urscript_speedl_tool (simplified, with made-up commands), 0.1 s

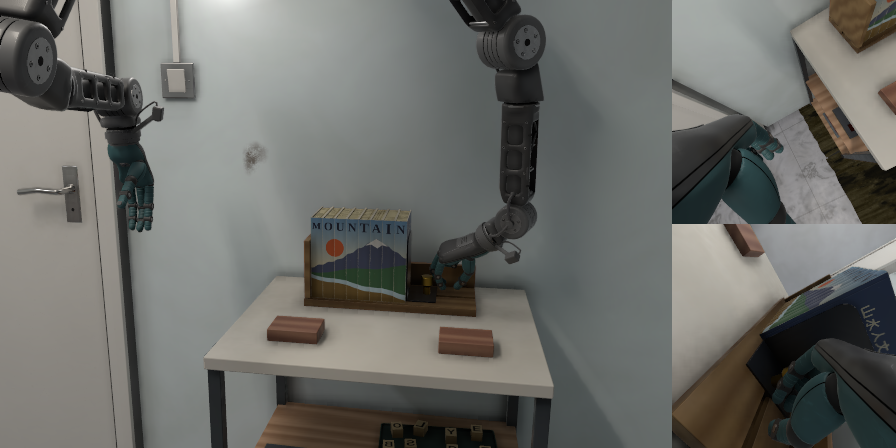R 257 461 1384, -5 90 44, -98 -12 13, 16, tips 15 31 125, 24 62 125, 7 62 125, -10 40 66. L -387 262 1207, -1 83 -56, -9 -56 -83, 96, tips 15 12 123, 21 -106 124, 4 -106 125, -13 -107 122. Base. Camera 507, 0 23 97, 100 0 0

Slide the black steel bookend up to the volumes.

right: speedl(in_tool([0.015, -0.052, -0.046, 0.00, -0.05, 0.00]), a=5)
right: rq_move(191)
right: set_thumb([0.000, -0.025, 0.000])
right: set_index([0.000, 0.030, 0.000])
right: set_middle([-0.008, 0.039, -0.008])
right: set_ring([0.000, 0.000, 0.000])
left: speedl(in_tool([0.000, 0.000, 0.000, 0.00, 0.00, 0.00]), a=5)
left: rq_move(0)
left: set_thumb([0.000, 0.000, 0.000])
left: set_index([0.000, 0.000, 0.000])
left: set_middle([0.000, 0.000, 0.000])
left: set_ring([0.000, 0.000, 0.000])
set_base([0.000, 0.000, 0.00])
